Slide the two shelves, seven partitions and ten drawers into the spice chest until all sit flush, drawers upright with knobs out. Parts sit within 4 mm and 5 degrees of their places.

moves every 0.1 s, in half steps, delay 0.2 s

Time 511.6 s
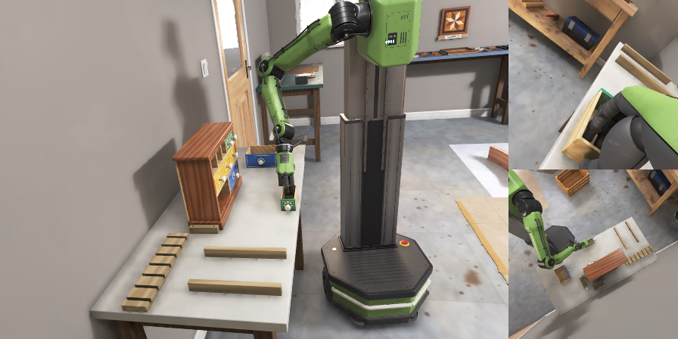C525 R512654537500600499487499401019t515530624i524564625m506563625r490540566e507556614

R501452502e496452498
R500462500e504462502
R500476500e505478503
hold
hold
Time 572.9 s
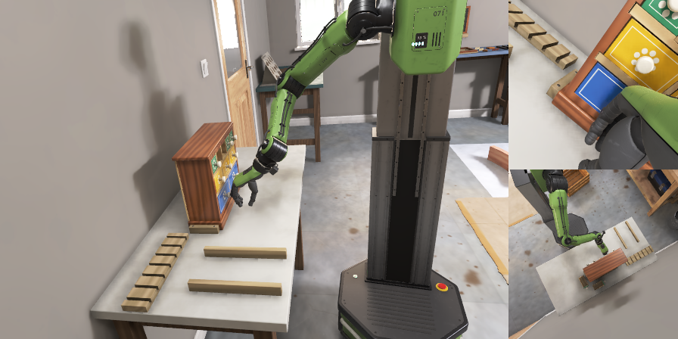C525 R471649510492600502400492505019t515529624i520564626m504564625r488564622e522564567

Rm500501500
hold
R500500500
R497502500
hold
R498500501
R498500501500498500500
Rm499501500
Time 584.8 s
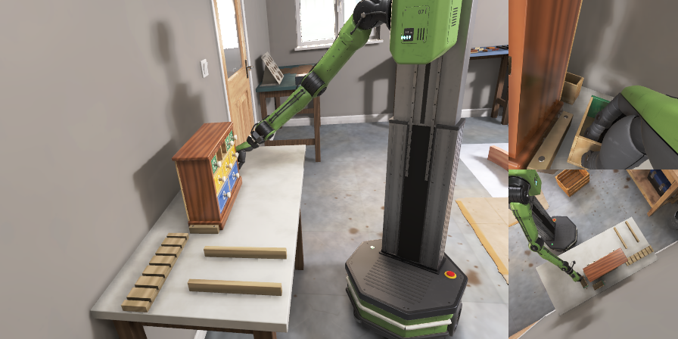C525 R456655593474593473405480523000t515539624i524552625m505552625r490540559e551575615

R502450499e501454507
R500452500e501456504
R498464501e498460491
R499482498e497476487
hold
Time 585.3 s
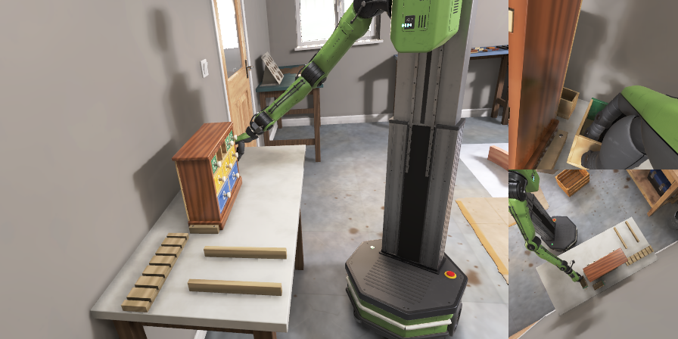C525 R456644593474593474405480523000t515539624i524552625m505552625r490540559e551564616

hold
R498498501
hold
hold
R505498506500508497500
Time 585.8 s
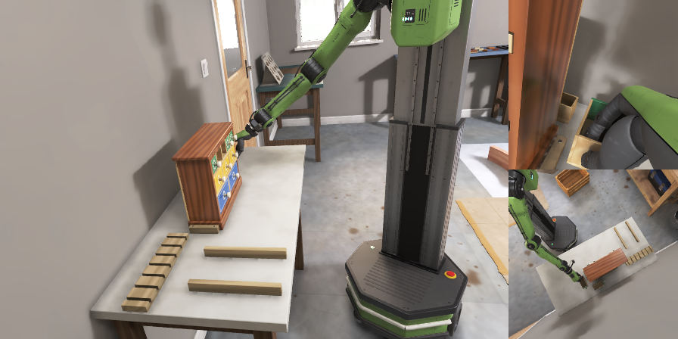C525 R456642593474593473405480523000t515539624i524552625m505552625r490540559e551561614

R513498513499518493500
R523498522498530488500
R533498532499540486500
R544496539500548484500
R552496543502552486500
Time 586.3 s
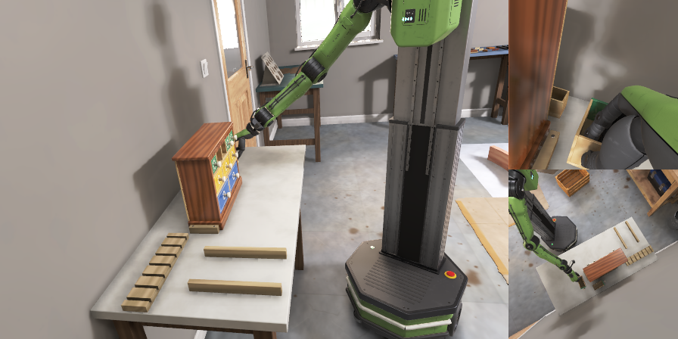C525 R459642596477594476408486536000t515539624i524552625m505552625r490540559e553561617

R559496542502554490500
R563494544502554493500
R568494546505554496500
R572494548507556499500
R576492547508556501500
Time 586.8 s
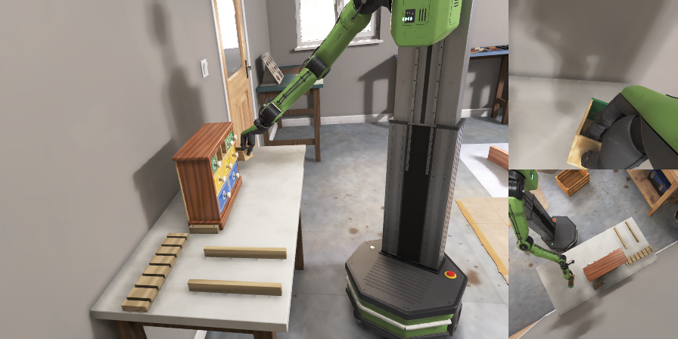C525 R473641607478597487434495575000t515539624i524552625m505552625r490540559e558559626

R576492547511554504500
R579492547512554506500
R582492547513554507500
R583492546515552509500
R582492542518550509500
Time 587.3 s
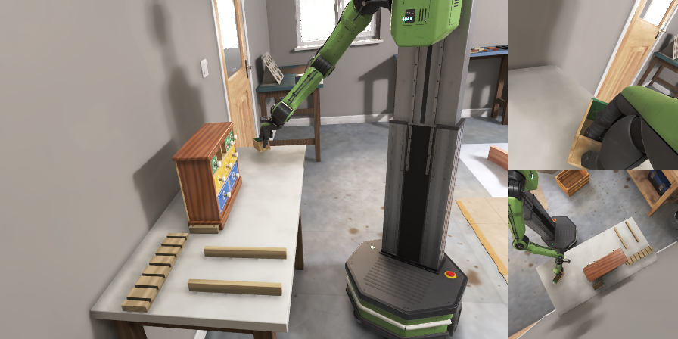C525 R493638621474596507479487597000t515539624i524552625m505552625r490540559e564559630

R577494538518544509500
R572494532518540509500
R564496526516534507500
R553498521515528506500
R541500516511522504500
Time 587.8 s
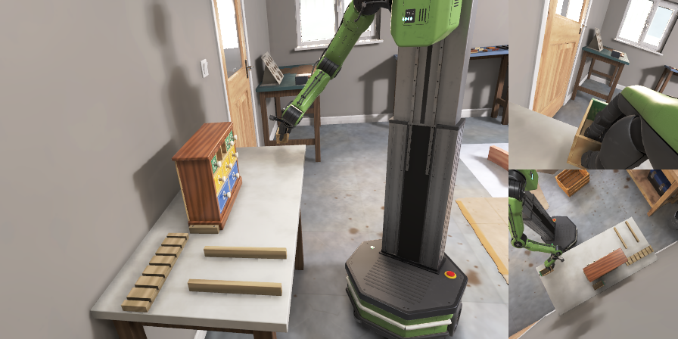C525 R515636632474591533523473593000t515539624i524552625m505552625r490540559e570562631

R529498510508514504500
R517498505504508502500
R507500502503504500500
R502500499
hold
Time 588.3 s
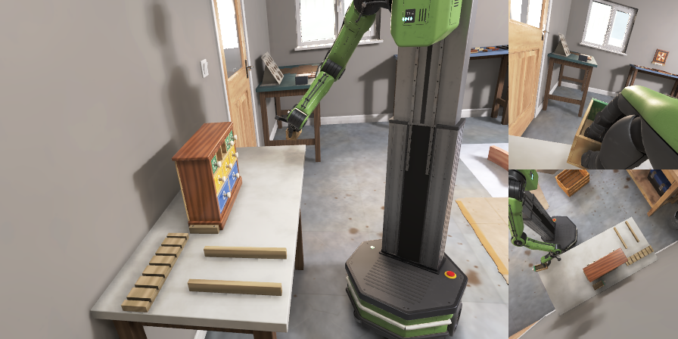C525 R525636637477586545541467585000t515539624i524552625m505552625r490540559e574564630

hold
B506500508
B518500523
B532501536
B543501544
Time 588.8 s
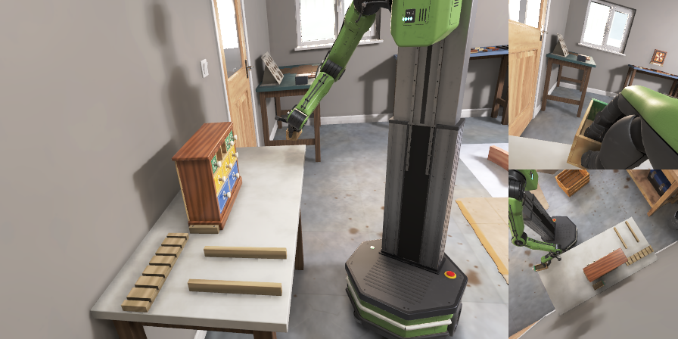C525 R524636635476586545540467585000t515539624i524552625m505552625r490540559e572564628

R494498489 B550501552
R498498494502500499500 B550501555
B546501553
B537500543
B525500528
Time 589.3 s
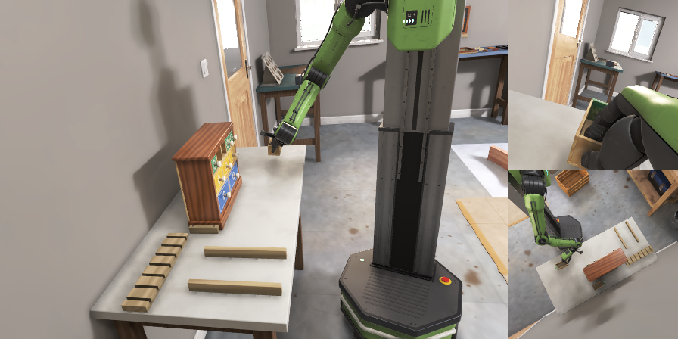C525 R499636590468586539522466592000t515539624i524552625m505552625r490540559e549564594

R503498507 B510499511
hold
hold
hold
hold
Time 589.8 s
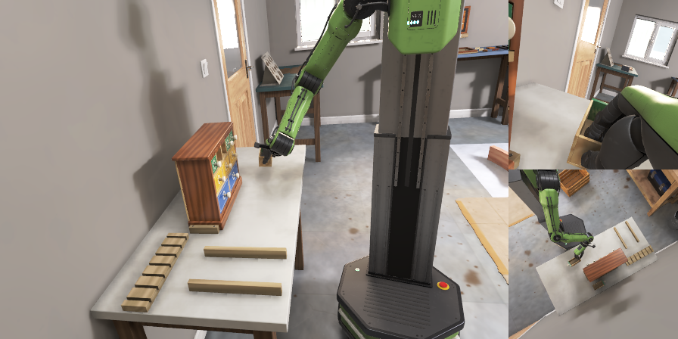C525 R491636568465586537514466593000t515539624i524552625m505552625r490540559e540564577

hold
hold
hold
hold
hold
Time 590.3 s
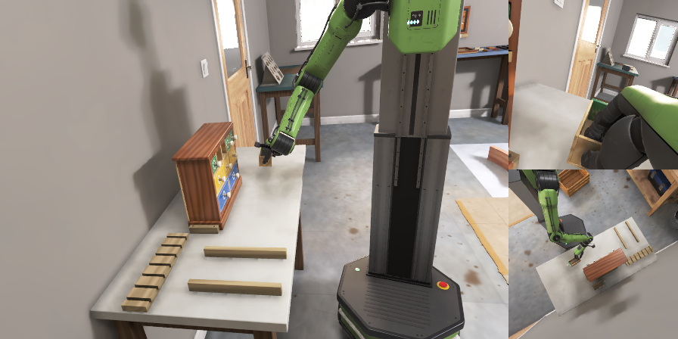C525 R491636568465586537514466593000t515539624i524552625m505552625r490540559e540564577

R493504485499502498500 B500500500
R486510473496502498500
R482512465494502499500
R482510465494504499500
R483510463493504498500
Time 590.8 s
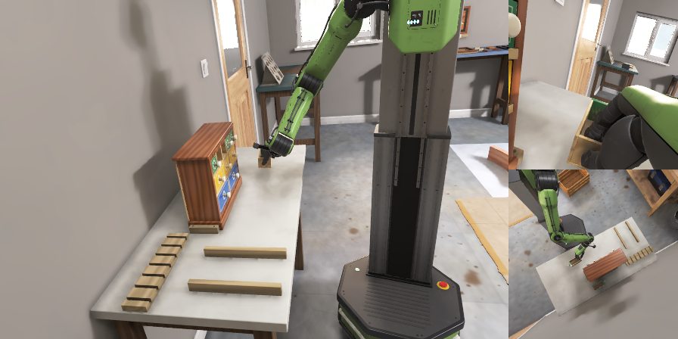C525 R490637566466587535514468594000t515539624i524552625m505552625r490540559e540565574

R484510461493502498500
R486510463493502498500
R486510463493502498500
R486508463495502497500
R486506463495502497500
